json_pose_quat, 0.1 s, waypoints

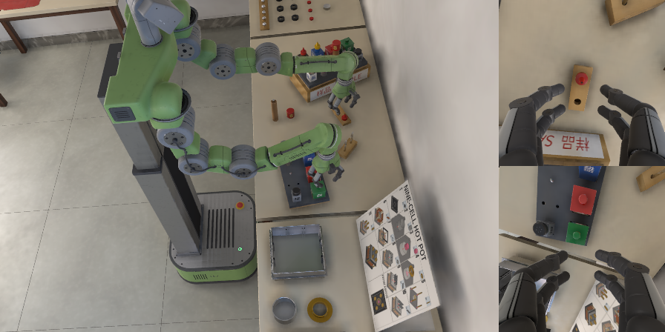R 553 -197 169, 0 0 -100, 93 37 0, 40, tips 19 -28 146, 18 28 147, -18 28 146, -18 -28 146. L 670 221 79, -1 0 -100, -87 -50 1, 53, tips 19 35 146, 18 -34 146, -18 -34 147, -18 34 146. Base. Camera 424 -1126 1612, -9 57 -82, 99 -1 -11
{"right": {"position": [0.553, -0.197, 0.169], "rotation": [0.001, 0.559, 0.829, 0.001], "gripper": 0.040, "thumb": [0.019, -0.028, 0.146], "index": [0.018, 0.028, 0.147], "middle": [-0.018, 0.028, 0.146], "ring": [-0.018, -0.028, 0.146]}, "left": {"position": [0.670, 0.221, 0.079], "rotation": [0.004, 0.866, -0.501, -0.004], "gripper": 0.053, "thumb": [0.019, 0.035, 0.146], "index": [0.018, -0.034, 0.146], "middle": [-0.018, -0.034, 0.147], "ring": [-0.018, 0.034, 0.146]}, "base": [0.000, 0.000, 0.000]}

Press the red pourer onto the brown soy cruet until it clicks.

{"right": {"position": [0.552, -0.198, 0.170], "rotation": [0.000, 0.562, 0.827, 0.001], "thumb": [0.018, -0.028, 0.146], "middle": [-0.018, 0.028, 0.147], "ring": [-0.018, -0.027, 0.146]}, "left": {"position": [0.670, 0.221, 0.071], "rotation": [0.001, 0.863, -0.506, 0.001], "gripper": 0.052, "thumb": [0.019, 0.034, 0.146], "ring": [-0.018, 0.035, 0.146]}}
